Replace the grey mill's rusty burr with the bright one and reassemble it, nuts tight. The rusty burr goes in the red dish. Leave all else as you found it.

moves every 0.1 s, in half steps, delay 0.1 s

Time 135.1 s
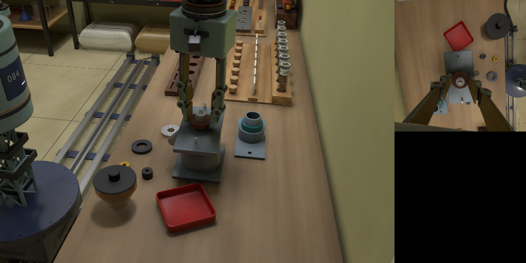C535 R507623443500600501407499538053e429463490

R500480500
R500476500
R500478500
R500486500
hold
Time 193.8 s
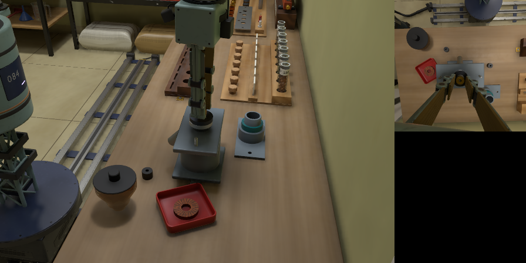C535 R507616443500600500525500597034e427460492

R500500500500418500500
R500500500500418500500
R500500500500420500500
R500502500500426500466
R500502500500452500500
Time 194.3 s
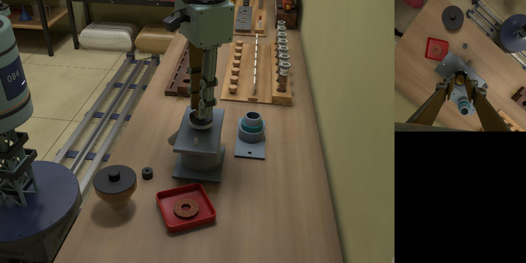C535 R507616443500600500454500589034e427460492

hold
R500502500500498500500
hold
hold
hold
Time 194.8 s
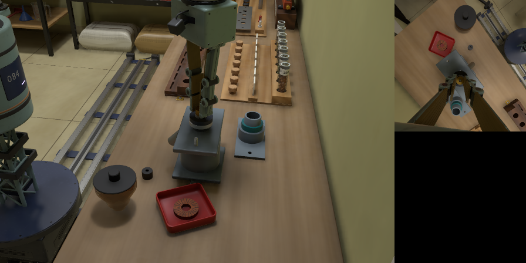C535 R507616443500600500441500581023e427460492

hold
R500500500500534500500
R500500500500570500500
R500500500500586500500
R500500500500586500500
R500500500500586500500
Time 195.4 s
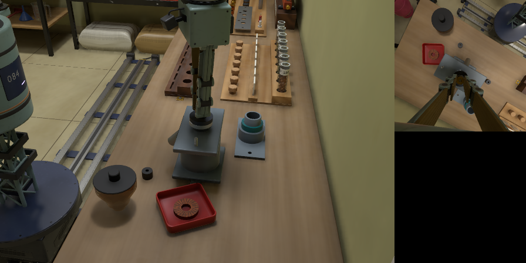C535 R507617443500600500484500599023e427460492

R500500500500586500500
R500500500500586500500
R500500500500586500500
R500500500500586500500
R500500500500586500500
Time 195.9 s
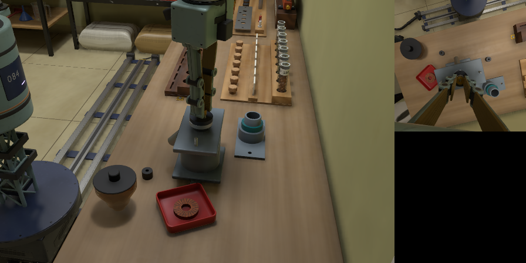C535 R507617443500600500558500581023e427460492

R500500500500586500500
R500500500500586500500
R500500500500588500500
R500500500500588500500
R500500500500588500500
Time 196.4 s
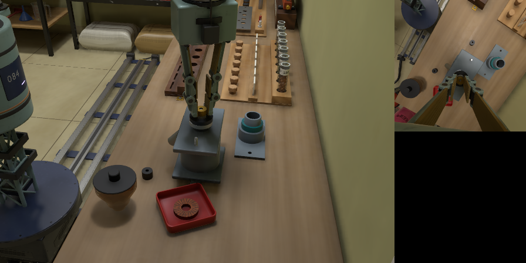C535 R507617443500600500598500518023e427460492

R500500500500588500500
R500500500500590500500
R500500500500586500500
R500500500500556500500
hold
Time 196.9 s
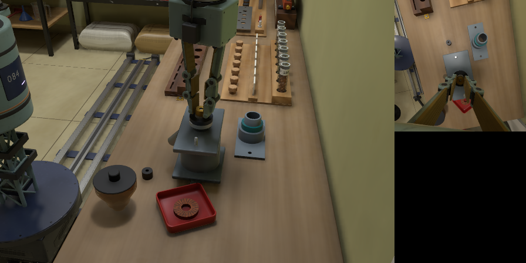C535 R507617443500600500584500446024e427460492

hold
hold
R500500500500528500500
R500500500500552500500
R500500500500542500500
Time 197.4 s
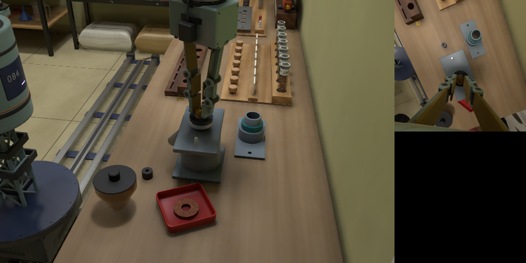C535 R507617443500600500575500433024e427460492

R500500500500520500500
hold
hold
R500500500500504500512
hold
hold
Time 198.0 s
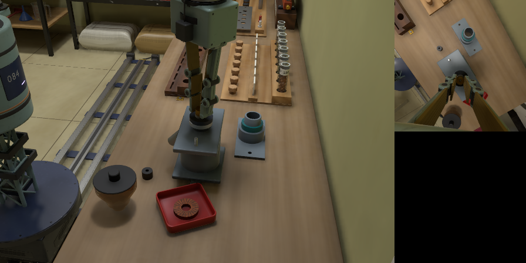C535 R507617443500600500566500425024e427460492

hold
hold
hold
R500480500
R504462502500498500500
R517458515500484500500
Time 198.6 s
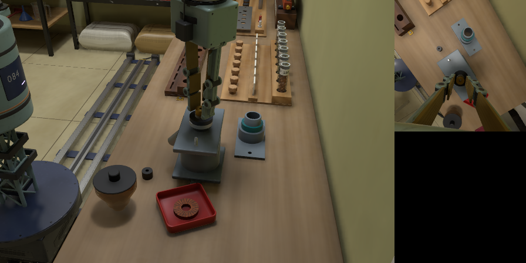C535 R507616443500600500565500424036e426460492

R535472527500472500528
R556496542500466500500
R570514555500464500500
R578534561500462500500
R578544561500464500500
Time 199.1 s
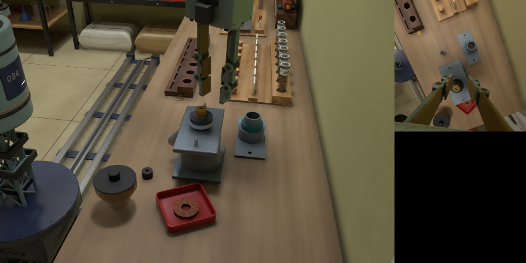C535 R517610451500600500580500440053e430461497

R574546557500464498500
R574552557500464498500
R568556553500464498500
R560558546500466496500
R545552534500472496500
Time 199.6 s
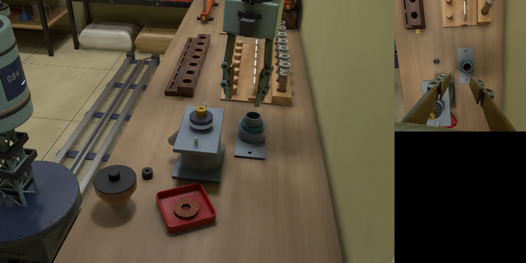C535 R536623466498600500595502469064e446475504

R527536521500480496500
R514518509
hold
hold
hold
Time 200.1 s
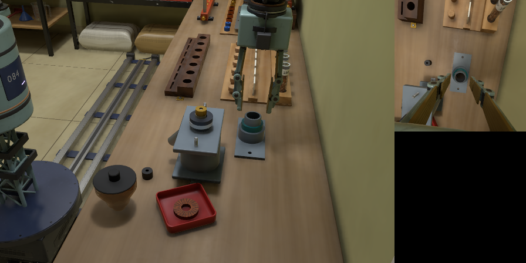C535 R543631471499600499599501484064e451481506

R500516500
R500530502
R500540502
R500534500
R500526500
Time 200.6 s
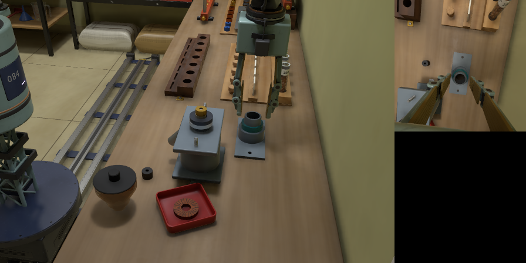C535 R543636471500600500599500484064e453484506

R500522500
R498512500
hold
hold
R502498500500498500460
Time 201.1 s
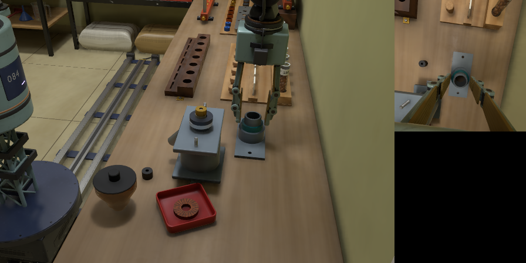C535 R543640471500600500599500484064e454486505

R502500500500498500460
R500500500500500500460
R498500500500500500460
R500500500500500500490
R500500500500500500490
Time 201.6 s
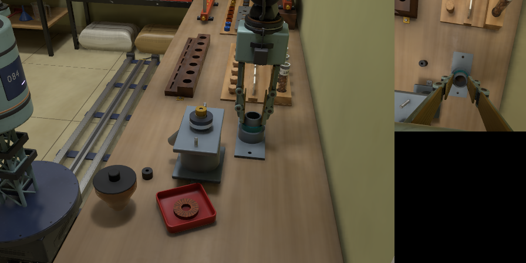C535 R543640471500600500599500485045e454486505

R500500500500500500490
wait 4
R498480500
R496456498
R490422492
R485402485
R479392483
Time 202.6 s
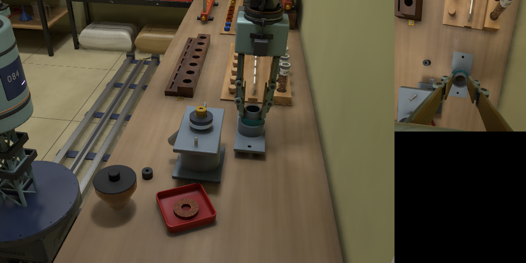C535 R542633471500600499599500485045e451481506

R475392479
R467400475
R461406468
R450414460
R440424452
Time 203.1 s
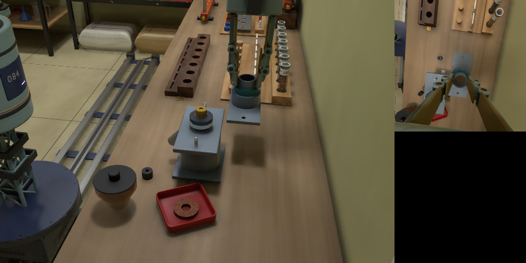C535 R534607465501600499599499485045e439466506

R428444443
R422464439
R418484437
R420494439
R440502454
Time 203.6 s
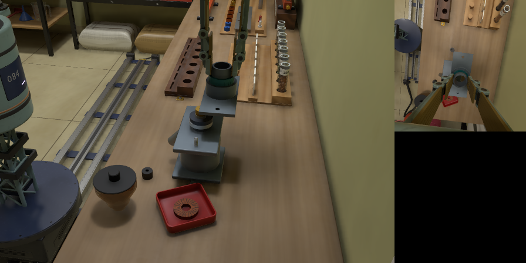C535 R516595450501600500599499485045e424454500

R459506468
R481504485
hold
hold
hold
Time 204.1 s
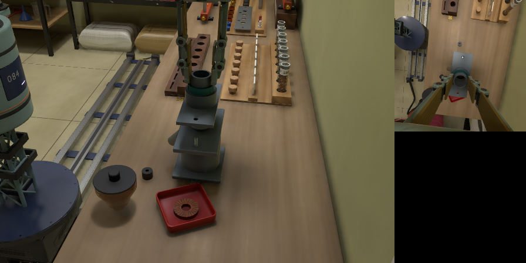C535 R506596443500600500599500485045e419451496

R500516500
R500532500
R500540500
R500532500
R500526500
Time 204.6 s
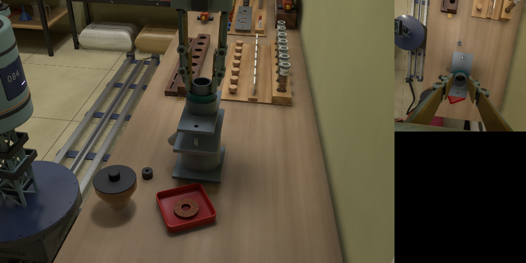C535 R507601443500600500599500485045e421454495

R500524500
R500524500
R500524500
R500524500
R500520500
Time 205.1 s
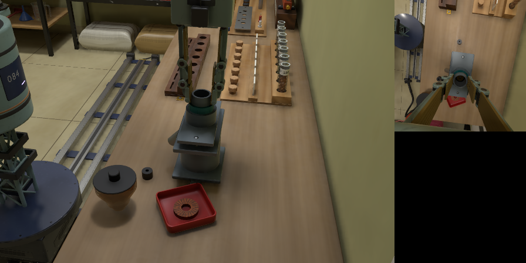C535 R507609443500600500599500485045e424457494

R500510500
hold
hold
R500502500500500500515
hold
hold
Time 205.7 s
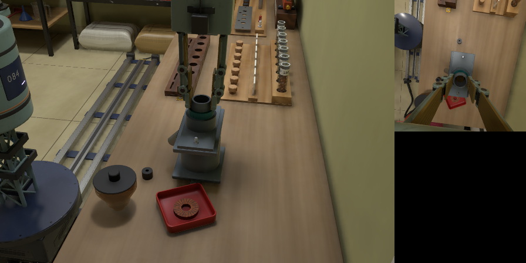C535 R507612443500600500599500485045e425458493

hold
hold
hold
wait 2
R500482500
R498466500
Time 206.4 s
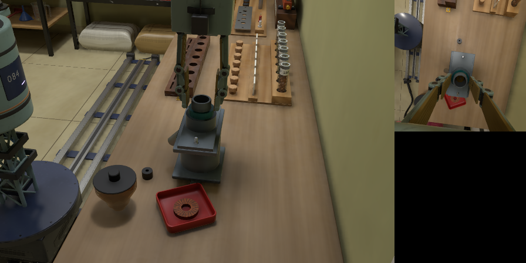C535 R507612443500600500599500485060e425458493

R490454498
R478460491500496500500
R453474482502484500500
R431490473502472500480
R419514469502464500500
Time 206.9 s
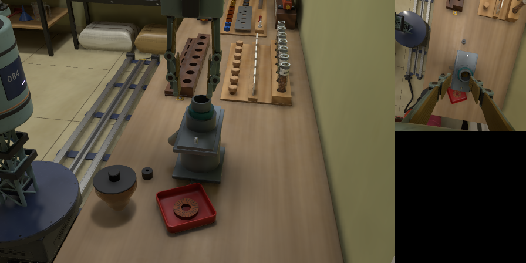C535 R500603441500600500600500492060e419452494

R423534469500462502500
R433554473500464502500
R445570480500464502500
R451582482500464502500
R457582484498462502500
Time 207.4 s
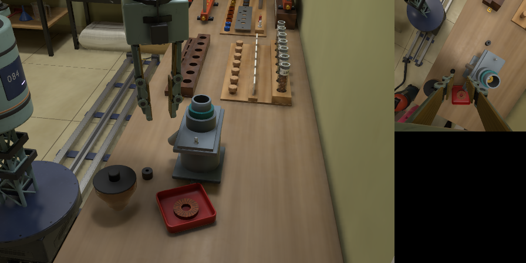C535 R483615434501600501597499525040e412451487

R463584484498462502500
R469588487498464502500
R480586491500464500500
R488578498500466500500
R496562500498478500500
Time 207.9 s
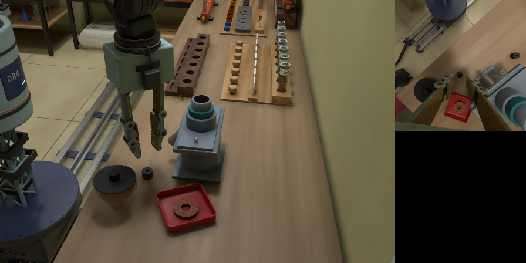C535 R475637431500600501583499556040e416460478

R500542500
R500520500
hold
hold
hold
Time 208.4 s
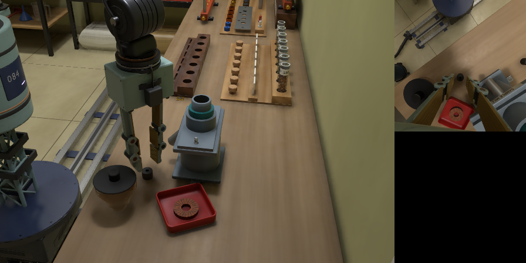C535 R474645431500600500579500561040e420466475

R500520500
R500538500
R500544500
R500532500
R500516500
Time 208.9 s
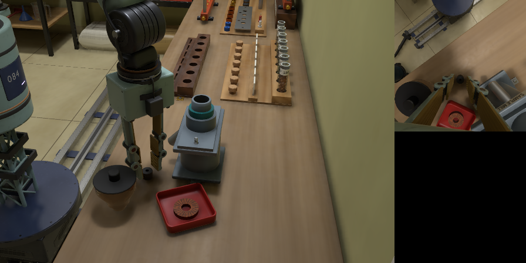C535 R474652431500600500579500561040e423469473

hold
hold
R500500500500500500460
hold
hold
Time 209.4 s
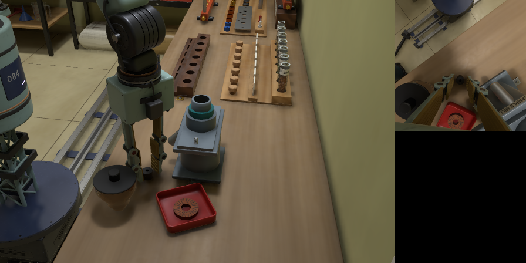C535 R474653431500600500579500561040e423471472

hold
hold
hold
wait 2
R502482500
R504460500500498500500
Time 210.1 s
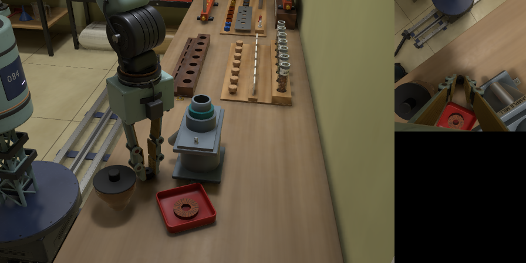C535 R474653431500600500579500561025e423471472

R508432498500486500500
R516416497500474500500
R522406495502466502500
R528402495502464502500
R530412493502466502500
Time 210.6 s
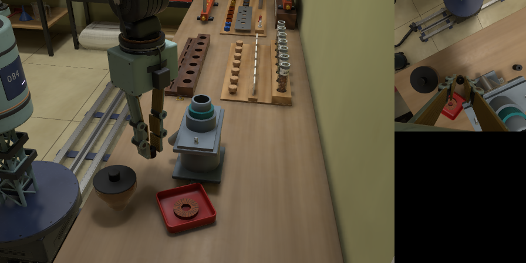C535 R478633430500600500566500575025e418461478

R534424493500466500500
R551438488500466500500
R567446487500466500500
R579454483500466500500
R579460483500464500500
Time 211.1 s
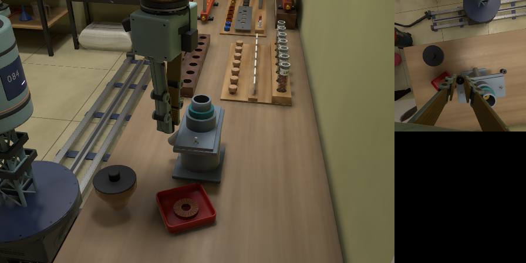C535 R491615427499600500540500592025e417457483

R567478487500464498500
R550504490500466498500
R528526493500474496500
R514534497498482496500
R502526498498490496500
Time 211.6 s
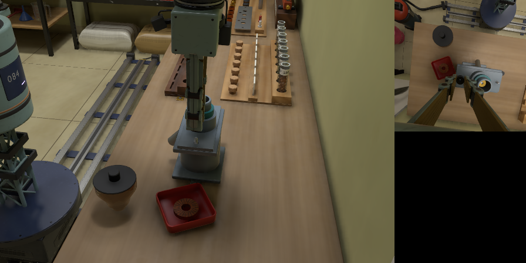C535 R504614425499600501513499599025e424464482

R500510500
R498498500500500500500
hold
hold
R500510500
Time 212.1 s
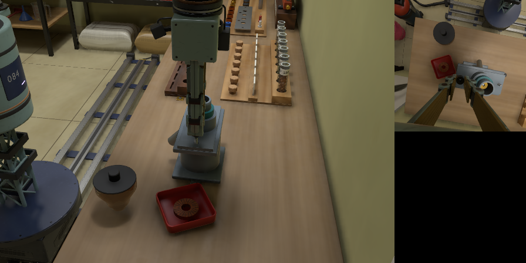C535 R504616424500600500510500599025e424465481

R502518502
R502520500
R500514500
R500508500
hold
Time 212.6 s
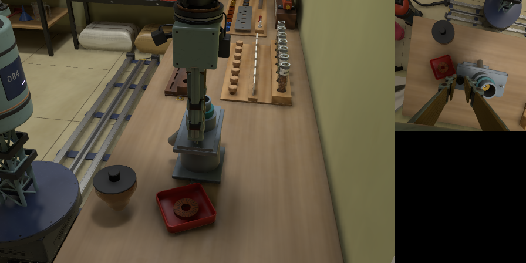C535 R504620425500600500510500599025e426467481

hold
hold
R500506500
R500512500
R500512500500502500500
R500508500500510500500
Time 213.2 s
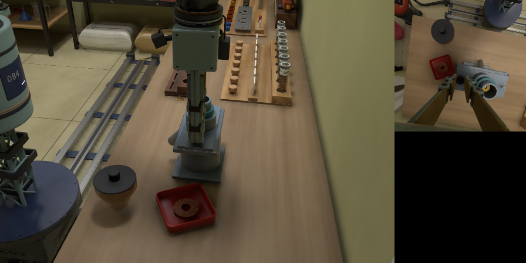C535 R504621425500600500510500599025e426467480

R500504500500538500500
R500504500500568500500
R500504500500584500500
R500504500500586500500
R500504500500588500500
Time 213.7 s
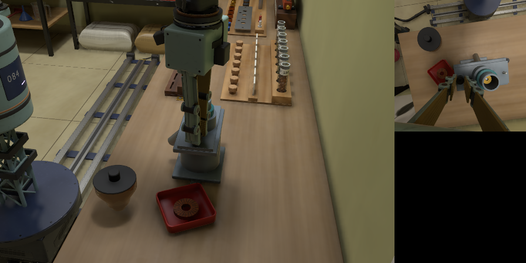C535 R504622424500600500549500587025e426468480

R500504500500588500500
R500504502500588500500
R500504502500586500500
R500504500500586500500
R500504500500588500500
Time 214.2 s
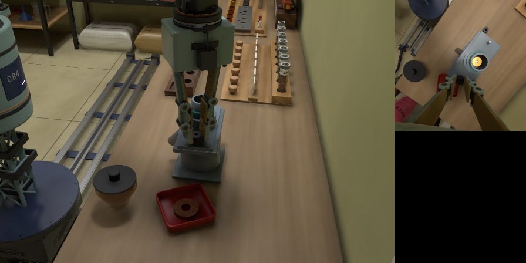C535 R504622424500600500596500528025e426467480

R500504500500588500500
R500504502500588500500
R500504500500588500500
R500504500500588500500
R500504500502586500500
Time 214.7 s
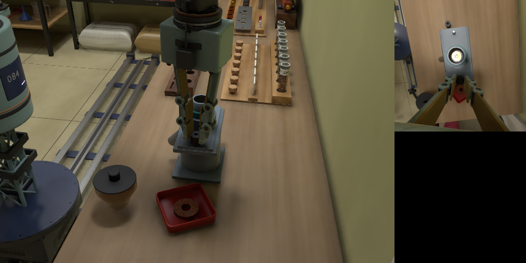C535 R504622424500600499588500452025e426467480

R500504500500586500500
R500502500500588500500
R500502500500588500500
R500502500500586500500
R500502500500586500500
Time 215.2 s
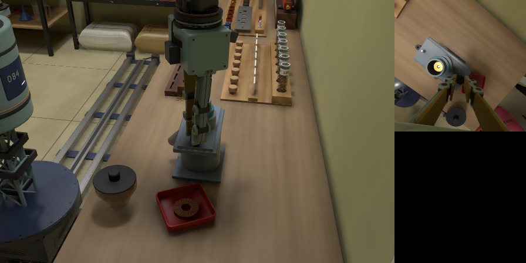C535 R504622424500600500528500404025e426468480

R500502500500586500500
R500502500500582500510
R500502500500552500509
hold
R500502500500502500500
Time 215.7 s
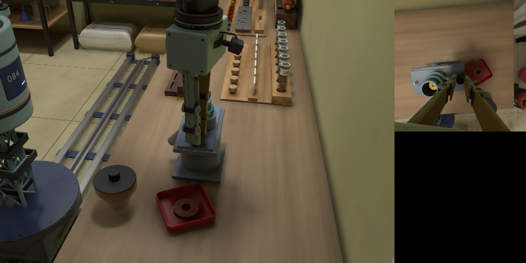C535 R504622424500600500461500408030e427468480

hold
hold
R500500500500466500500
R500500500500432500500
R502500500500414500500
R500500500500414500500
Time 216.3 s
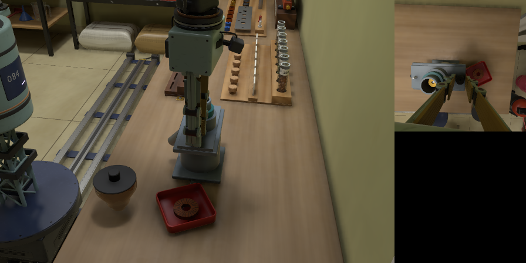C535 R504622424500600500482500402034e427468480

R500500500500414500500
R500500500500414500500
R500498500500416500500
R500500500502416500500
R500500500502414500500
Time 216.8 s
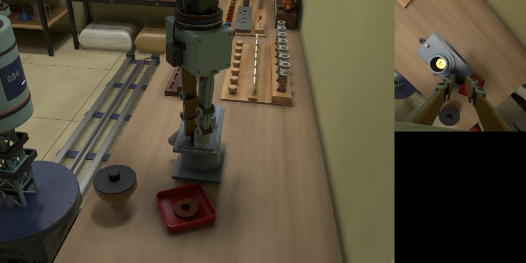C535 R504622424500600499556500417034e427468480

R500502500500414500500
R500500500500416500500
R500498500500416500500
R500500500500414500500
R500500502500414500500
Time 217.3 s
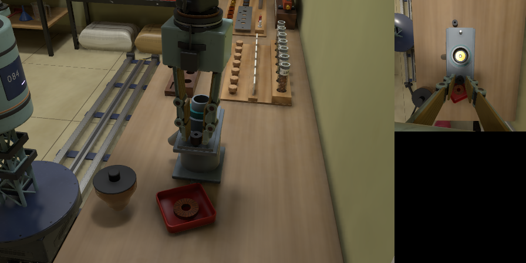C535 R504622424500600500598500479034e427468480

R500500500500416500500
R500500500500416500500
R500500500500414500500
R500500500500416500500
R500502500500416500500
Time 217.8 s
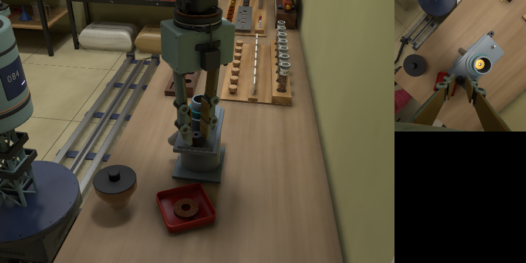C535 R504622425500600500584500554034e426468480

R500500500500416500500
R500500500500414500500
R500500500500414500500
R500500500500414500500
R500500500500416500500
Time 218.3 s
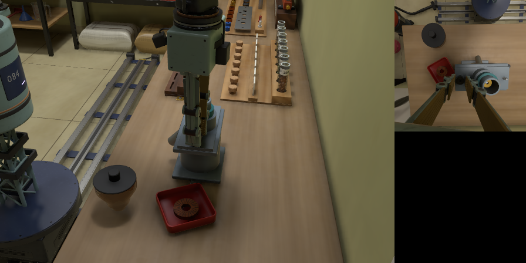C535 R504622425500600500523500597034e426468480

R500500500500416500500
R500500500500416500500
R500500500500414500500
R500500500500414500500
R500500500500416500500
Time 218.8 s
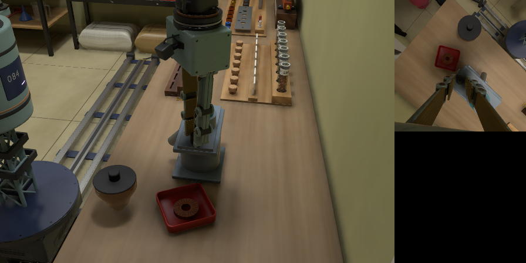C535 R504622425500600500449500586034e426468480

R500500500500416500500
R500500500500416500500
R500500500500416500500
R500500500500414500500
R500500500500414500500
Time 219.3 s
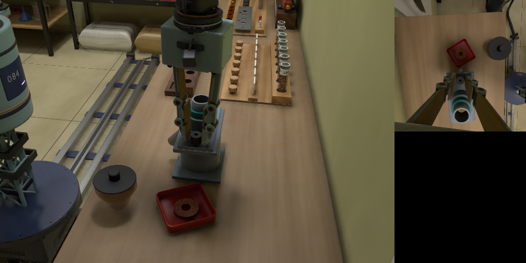C535 R504622425500600500404500526034e427468480

R500500500500414500500
R500500500500416500500
R500500500500416500500
R500500500500422500466
R500498500500448500500
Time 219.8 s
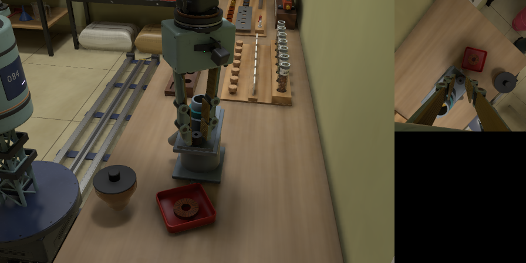C535 R504622425500600500413500451034e427468480

hold
R500498500
hold
hold
hold
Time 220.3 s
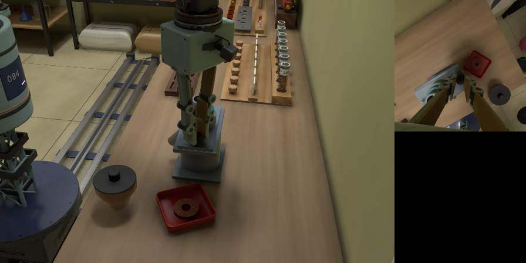C535 R504622425500600500426500433024e427468480

hold
R500498500500534500500
R500498500500568500500
R500498500500586500500
R500498500500586500500
R500498500500586500500
